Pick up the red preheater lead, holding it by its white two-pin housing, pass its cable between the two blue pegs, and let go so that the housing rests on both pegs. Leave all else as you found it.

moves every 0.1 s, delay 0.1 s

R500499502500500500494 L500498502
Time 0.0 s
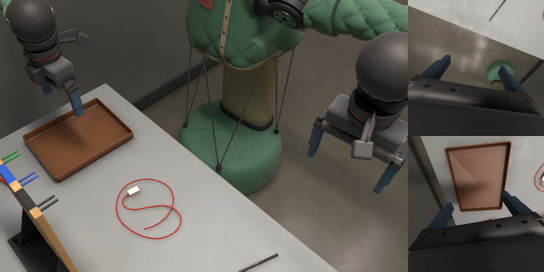C548 R415648409500600500578500437110e359609521 L558627344500600500422500563110e656612414

R503499498
R508500493500501500477
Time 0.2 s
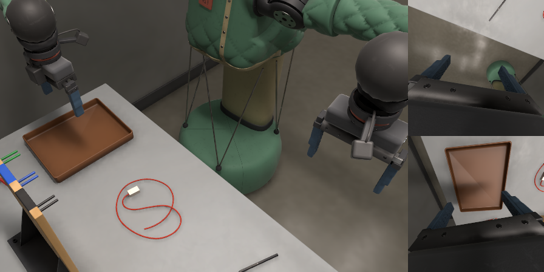C548 R415648408500600500578500437107e359609521 L558627344500600500422500563110e656612414

R517501485499503501500
R526503476498505502482
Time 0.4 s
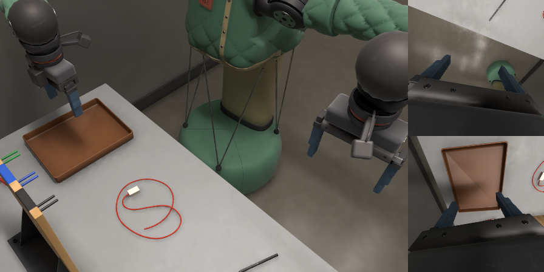C548 R417649406500600500577500436087e360609519 L558627344500600500422500563110e656612414

R533504470498506502500
R535504468498507502482
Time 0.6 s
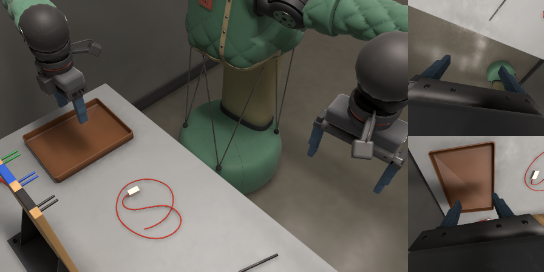C548 R424650400498600499574501433069e364609513 L558627344500600500422500563110e656612414

R534504467498507502500
R534505467498507502493
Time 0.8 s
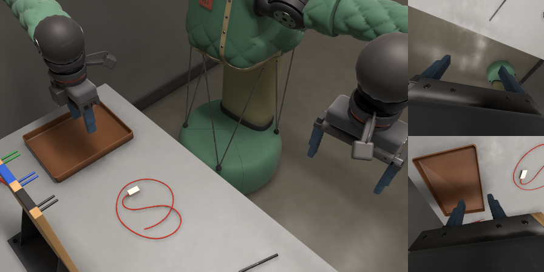C548 R432651392497600498570501429051e370609505 L558627344500600500422500563110e656612414

R535506468498507502500e537500462
R536508468497507502500
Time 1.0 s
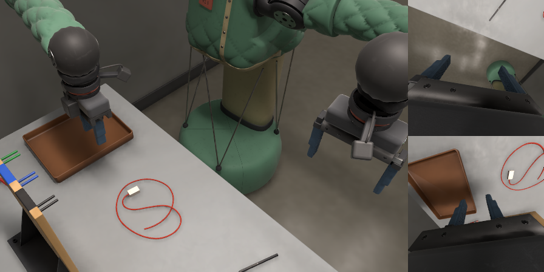C548 R439653385495600498567501425044e377609498 L558627344500600500422500563110e656612414

R534511468497507502500
R531515471497507501500 L499498501
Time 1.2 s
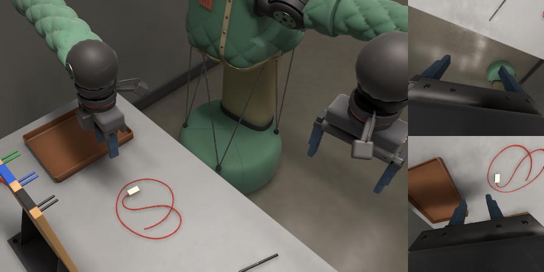C548 R447655377493600496562501422044e385608490 L558627344500600500422500563110e656612414

R525518477498505501500
R517520484498504501500
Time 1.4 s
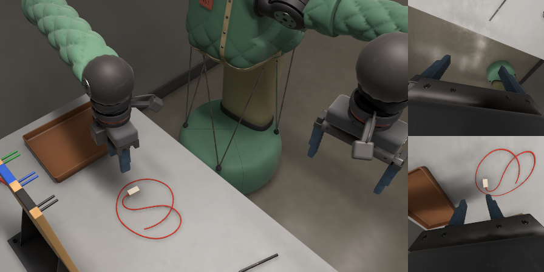C548 R454659371492600495558501419044e391609484 L558627344500600500422500563110e656611414

R509517492
R504513497
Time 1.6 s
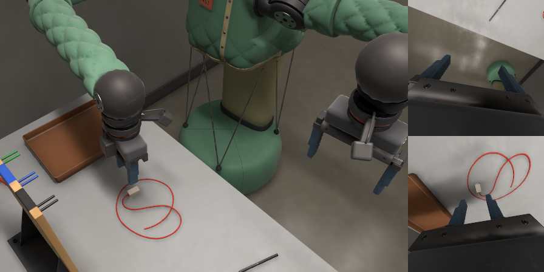C548 R457664368491599495556500417044e396611481 L558627344500600500422500563110e656611414

R502508500
R501504501
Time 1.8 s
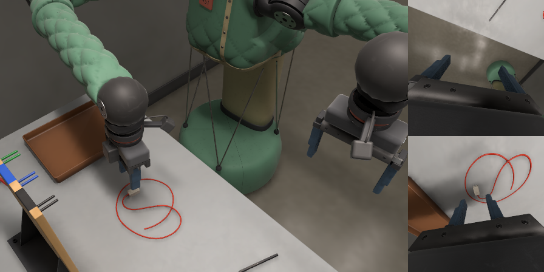C548 R458667367491599494556500417044e397613479 L558627344500600500422500563110e656611414

R500501501
hold
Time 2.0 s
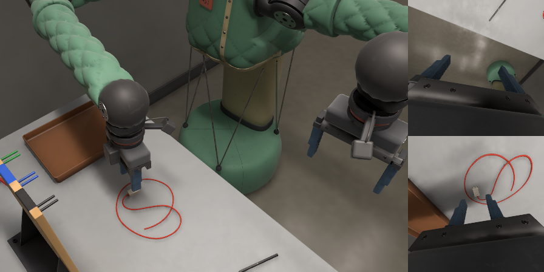C548 R458667367491599494556500417044e397614479 L558627344500600500422500563110e656611414

L500498502
hold
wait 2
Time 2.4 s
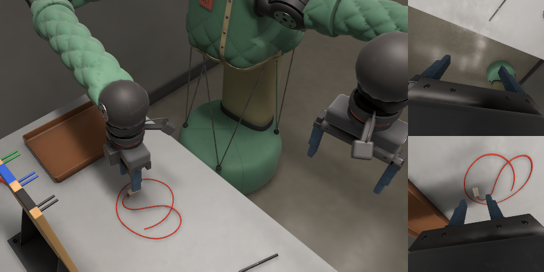C548 R458667367492599494556500417044e397614479 L558627344500600500422500563110e656611414

R500498502
R500497503
hold
R500497502
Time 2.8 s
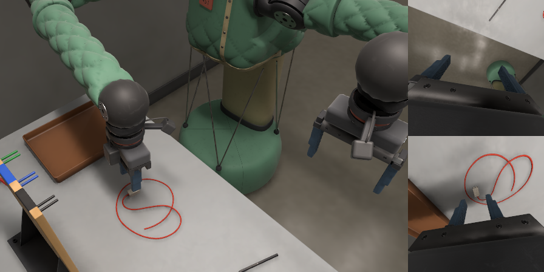C548 R458667367492599494556500417044e396614480 L558627344500600500422500563110e656611414

hold
hold
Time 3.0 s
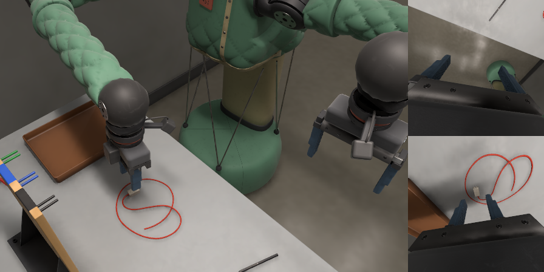C548 R458667367492599494556500417044e396614480 L558627344500600500422500563110e656611414

R500503501500500500497
R500508500500500500494
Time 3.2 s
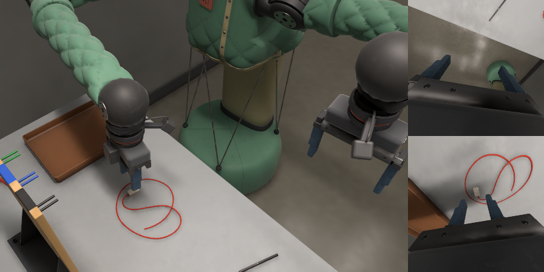C548 R458667367492599494556500417044e396614480 L558627344500600500422500563110e656611414

R500513500
R500517501500500501497
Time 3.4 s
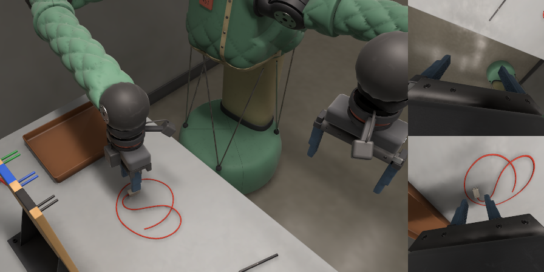C548 R458670367492599494556500417038e397615479 L558627344500600500422500563110e656611414

R500517501
R500513501
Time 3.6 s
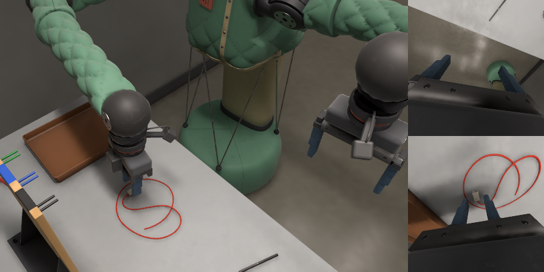C548 R458674367491599494556501417035e397617479 L558627344500600500422500563110e656611414

R500507501
R500503502
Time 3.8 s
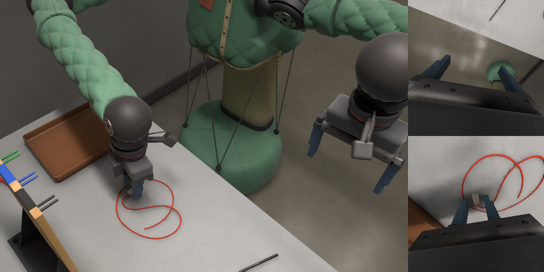C548 R458677367491599494556501417035e397618479 L558627344500600500422500563110e656611414

hold
R500499501
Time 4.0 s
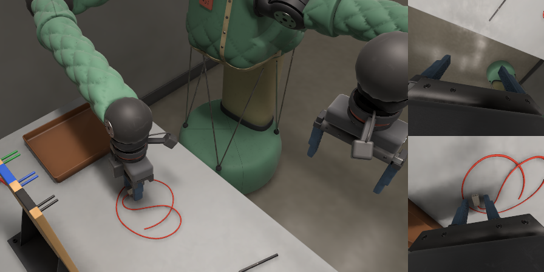C548 R458678367491599494556501417035e396619479 L558627344500600500422500563110e656611414

R500499501500500500465
hold
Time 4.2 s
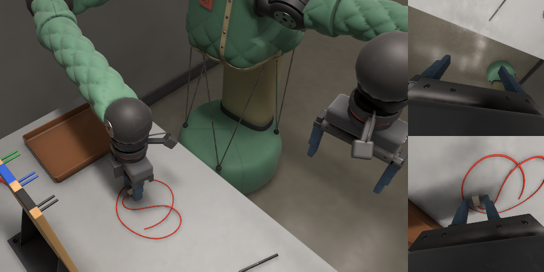C548 R458678367491599494556501417035e396619479 L558627344500600500422500563110e656611414

hold
hold
